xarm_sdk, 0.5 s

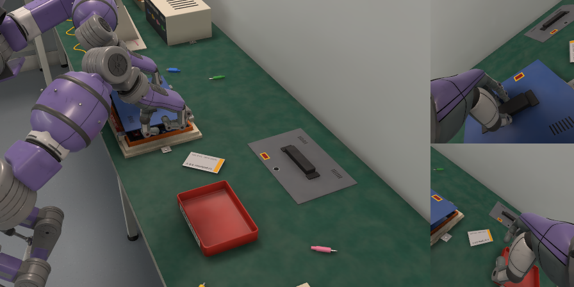R 572 -163 151, 0 0 -100, 94 35 0, 18, tips 17 24 106, 17 70 107, 6 44 74, -10 40 66. L 501 119 76, 0 0 -100, -94 -35 0, 20, tips 16 -26 124, 27 -60 125, 5 -62 125, -12 -63 121. Base. Camera 647 -1016 768, 3 80 -61, 100 -5 -2
right.set_servo_cartesian([571.6, -162.8, 150.9, -180.0, 0.2, 110.6])
right.set_gripper_position(162)
right.move_thumb(16.6, 23.8, 106.1)
right.move_index(16.9, 70.3, 107.4)
right.move_middle(6.1, 43.7, 74.0)
right.move_ring(-9.8, 40.2, 66.2)
left.set_servo_cartesian([500.7, 118.5, 75.7, 180.0, -0.1, -69.3])
left.set_gripper_position(173)
left.move_thumb(15.8, -26.3, 124.2)
left.move_index(27.2, -59.9, 125.0)
left.move_middle(5.0, -61.9, 125.2)
left.move_ring(-11.6, -62.9, 121.2)
base.move(0.0, 0.0, 0.0)

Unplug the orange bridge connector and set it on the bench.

right.set_servo_cartesian([548.5, -64.7, 132.3, -180.0, 0.2, 110.7])
right.set_gripper_position(163)
right.move_thumb(17.0, 23.4, 106.6)
right.move_index(16.2, 70.0, 107.9)
right.move_middle(6.8, 43.9, 74.2)
right.move_ring(-9.8, 39.4, 66.2)
left.set_servo_cartesian([527.8, 212.9, 102.5, 180.1, -0.2, -69.2])
left.set_gripper_position(49)
left.move_thumb(15.3, -46.0, 118.0)
left.move_index(20.3, -51.8, 121.9)
left.move_middle(4.5, -55.5, 122.1)
left.move_ring(-12.1, -59.3, 120.2)
base.move(-0.2, -0.1, 0.0)
